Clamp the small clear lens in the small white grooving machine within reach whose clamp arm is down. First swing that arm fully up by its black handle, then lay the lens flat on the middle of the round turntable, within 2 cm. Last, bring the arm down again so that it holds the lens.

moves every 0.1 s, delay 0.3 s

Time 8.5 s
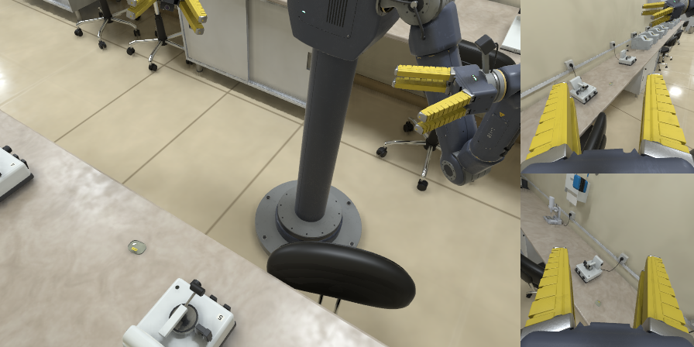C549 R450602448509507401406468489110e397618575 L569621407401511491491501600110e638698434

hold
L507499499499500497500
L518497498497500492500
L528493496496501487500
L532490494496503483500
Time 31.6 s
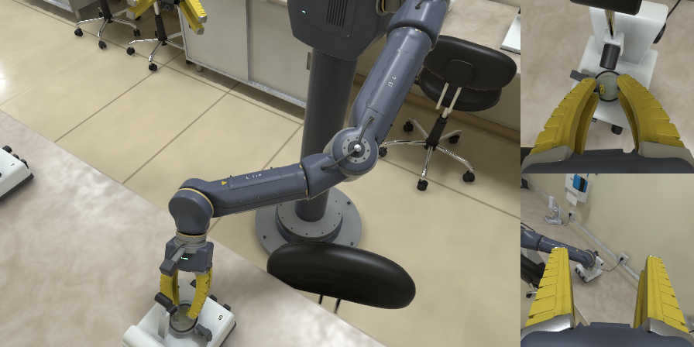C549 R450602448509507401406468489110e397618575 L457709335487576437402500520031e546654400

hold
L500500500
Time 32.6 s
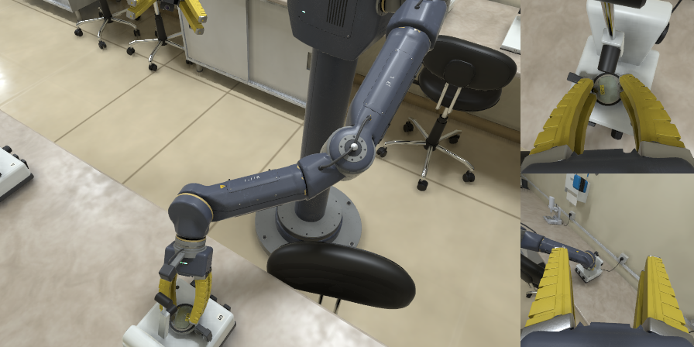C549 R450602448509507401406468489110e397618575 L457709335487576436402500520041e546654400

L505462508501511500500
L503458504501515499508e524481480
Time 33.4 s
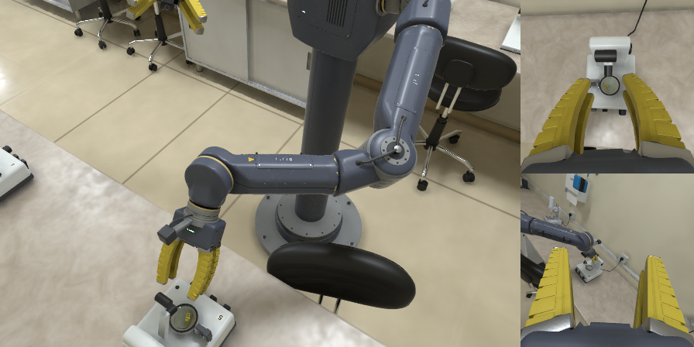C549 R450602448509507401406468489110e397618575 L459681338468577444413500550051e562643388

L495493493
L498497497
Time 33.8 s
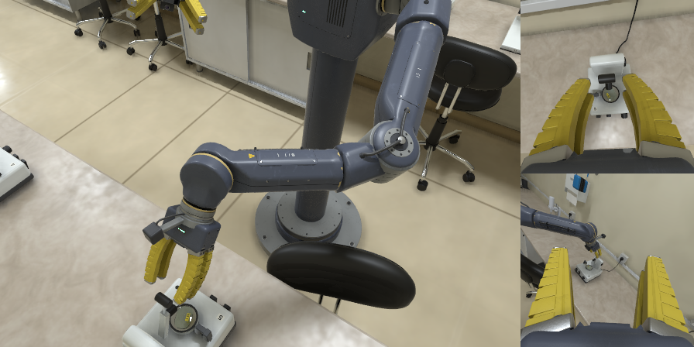C549 R450602448509507401406468489110e397618575 L456673333465577447417500555051e559638387

L496509494500500500496
L493518488500500500491
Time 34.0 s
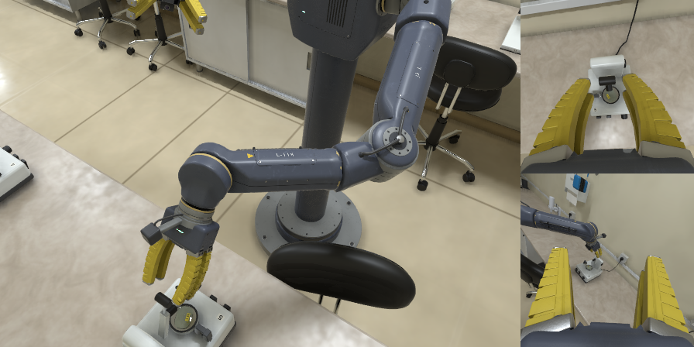C549 R450602448509507401406468489110e397618575 L456673333465577446417500555051e559638387

L491521487
L493516489
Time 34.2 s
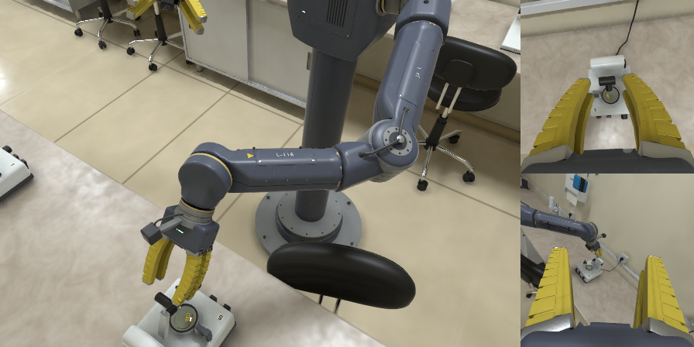C549 R450602448509507401406468489110e397618575 L455674332464577446417500555051e559638388

L496508494
hold
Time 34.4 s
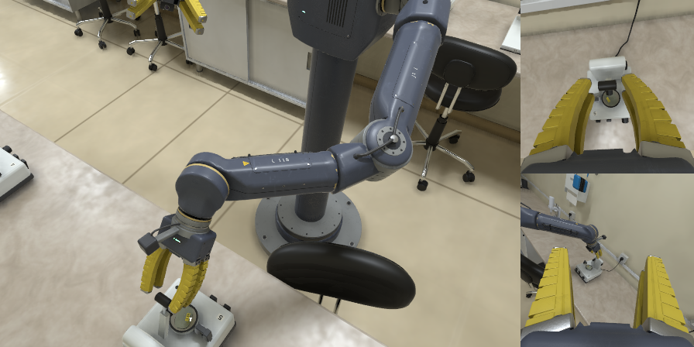C549 R450602448509507401406468489110e397618575 L454679329465577447417500555043e556639389

hold
L500500500500500500479
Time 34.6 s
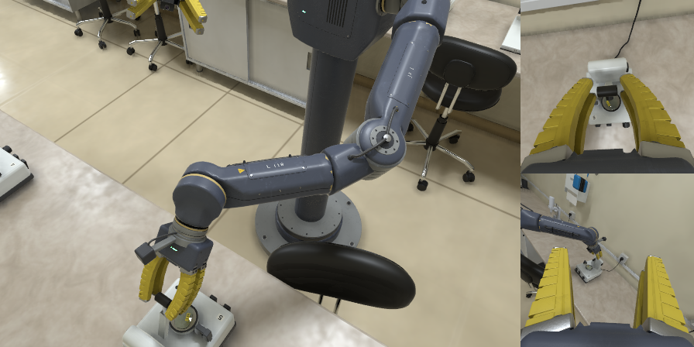C549 R450602448509507401406468489110e397618575 L453681327465577447417500555043e554640390

hold
hold
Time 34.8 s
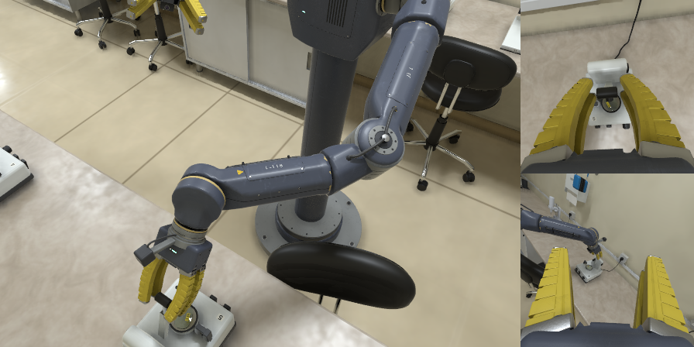C549 R450602448509507401406468489110e397618575 L453681328465577446417500555043e554640390

hold
hold
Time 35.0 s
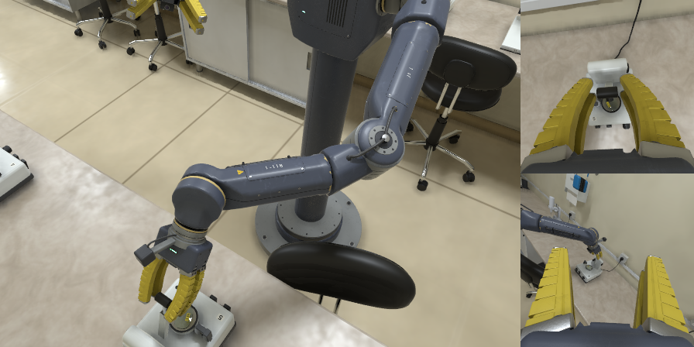C549 R450602448509507401406468489110e397618575 L453681327465577447417500555041e554640390

hold
hold
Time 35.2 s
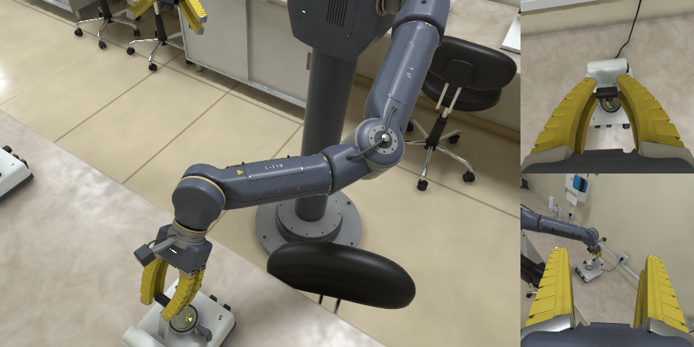C549 R450602448509507401406468489110e397618575 L453681328465577447417500555023e554640390

L503502503
L506504508499500501500
L509507513
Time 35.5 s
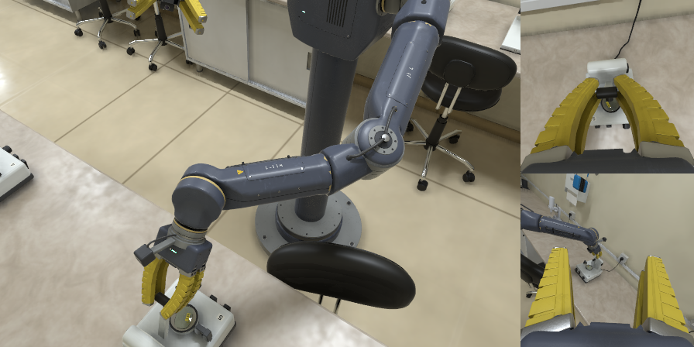C549 R450602448509507401406468489110e397618575 L452681328465577447417500555023e554640390

L511510516499500501500
L512515518498500501500
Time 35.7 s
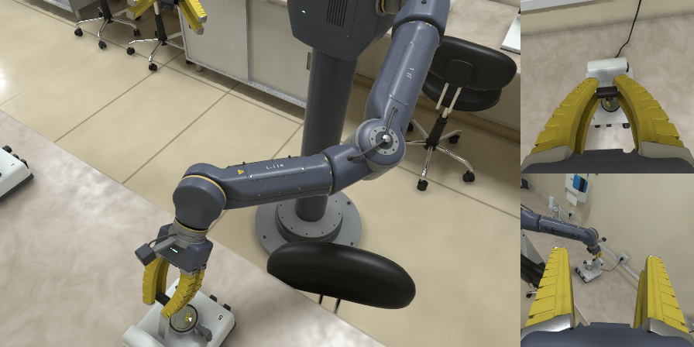C549 R450602448509507401406468489110e397618575 L454681329464576446417500555023e556641390

L513518519498500501500
L513522518498500501500
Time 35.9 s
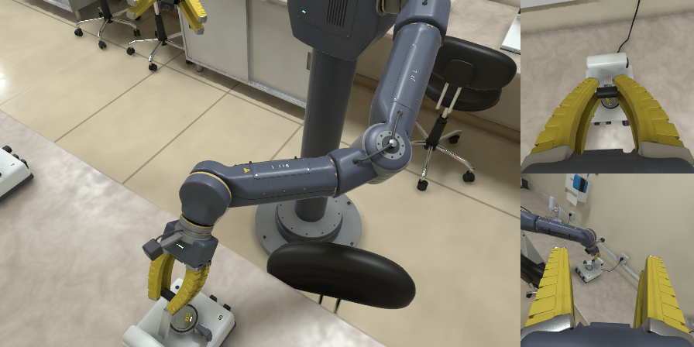C549 R450602448509507401406468489110e397618575 L456683332464576445417500555023e560643389

L511524517498500502500
L509527514498500502500
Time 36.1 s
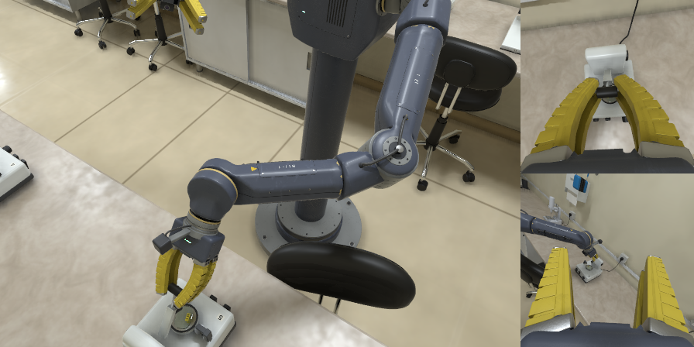C549 R450602448509507401406468489110e397618575 L458686335463574444417500555023e562645389

L507527511498500502500
L505526508498500501500
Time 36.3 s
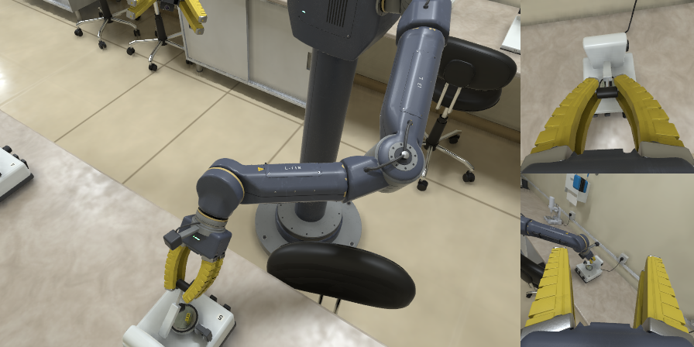C549 R450602448509507401406468489110e397618575 L461692340462573443417500555023e568651389

L504524505498500501500
L502519503
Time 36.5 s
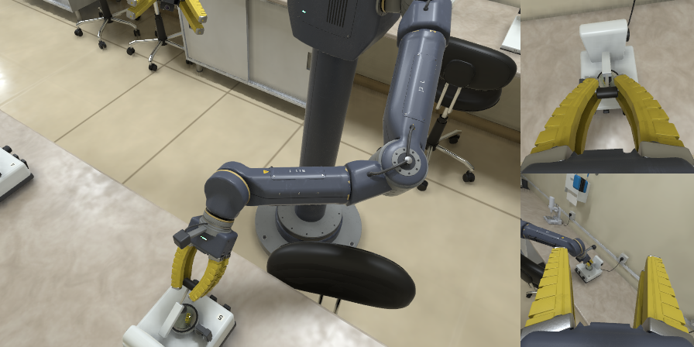C549 R450602448509507401406468489110e397618575 L462697342461571442417500555023e570655390

L501514502499500501521
L500507501
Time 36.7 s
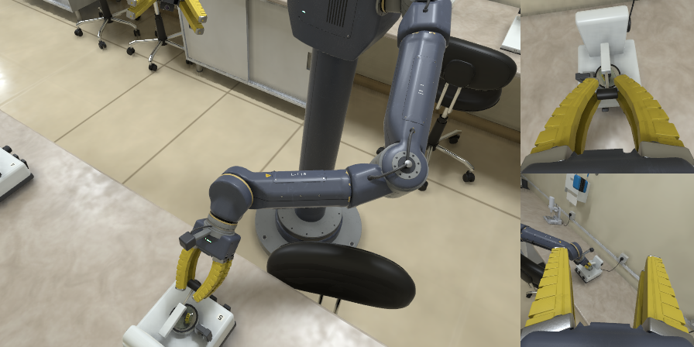C549 R450602448509507401406468489110e397618575 L463702343461570441416500555023e571658391

hold
hold
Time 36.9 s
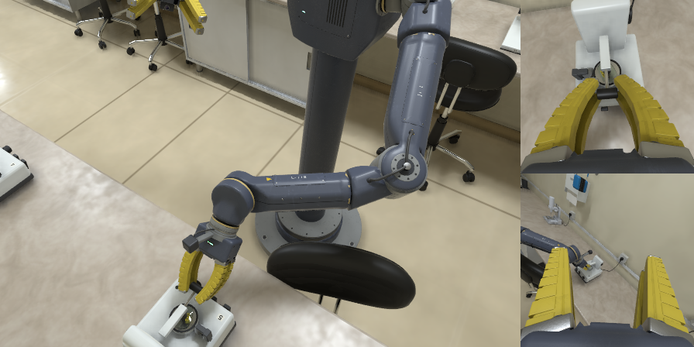C549 R450602448509507401406468489110e397618575 L463705344461570440417500555023e572659392

hold
hold
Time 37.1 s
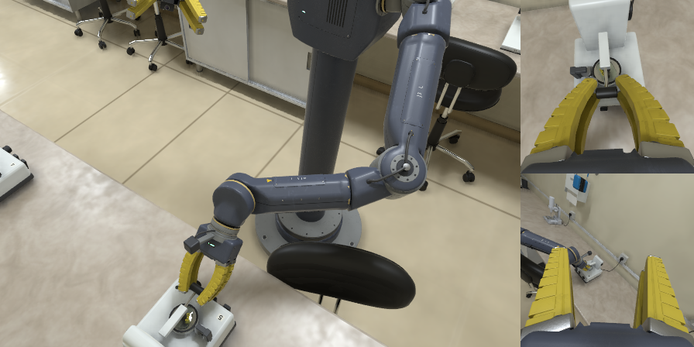C549 R450602448509507401406468489110e397618575 L463706344460570440417500555040e572660392

hold
hold
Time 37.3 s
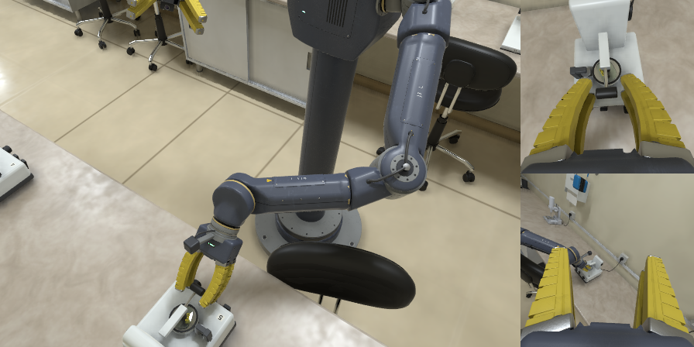C549 R450602448509507401406468489110e397618575 L463706344460570440417500555045e572660392

L504494504
L507487509500500500508
L510480515
L512475518500500500517
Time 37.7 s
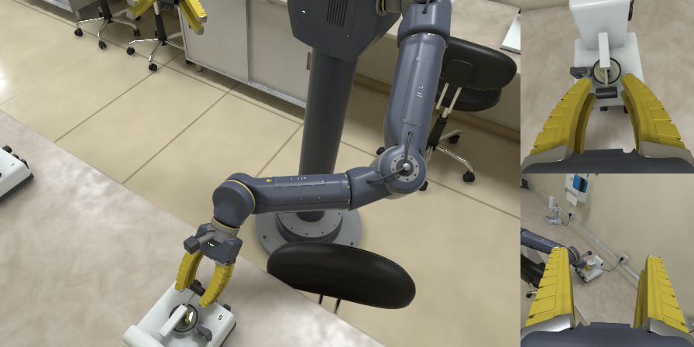C549 R450602448509507401406468489110e397618575 L464705345460570440416500555045e573660392

L514468520
L515463521500500500526
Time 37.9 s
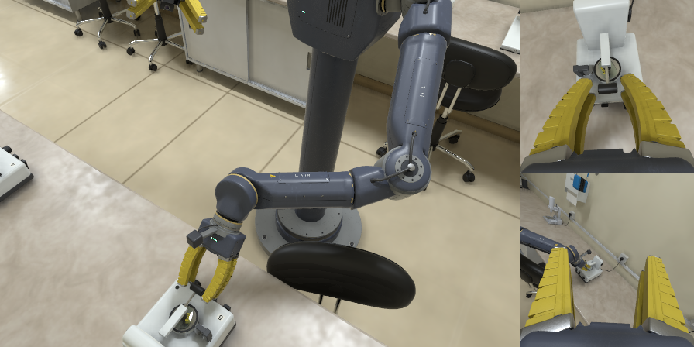C549 R450602448509507401406468489110e397618575 L466701347460569440417500555045e575659391

L513462520
L511464517500500499514
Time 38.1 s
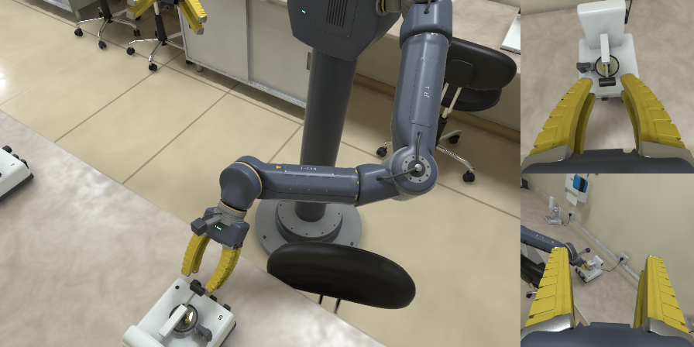C549 R450602448509507401406468489110e397618575 L469695352460569440417500555054e578658390

L509470513
L506476510
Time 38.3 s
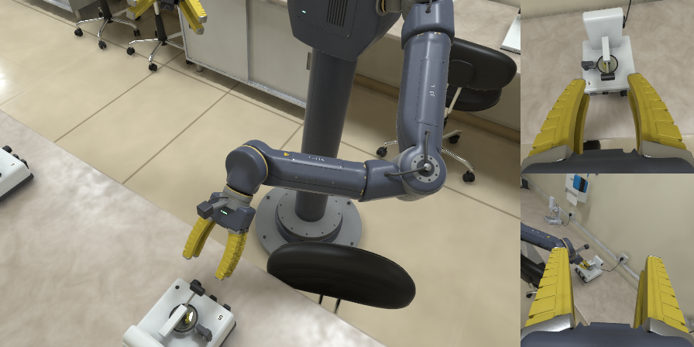C549 R450602448509507401406468489110e397618575 L472687356460569440417500555072e581656388

L503486506
hold
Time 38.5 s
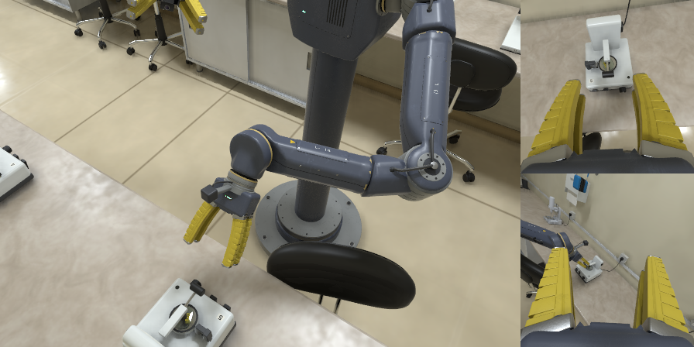C549 R450602448509507401406468489110e397618575 L474681359460569440417500555081e582653387

hold
hold
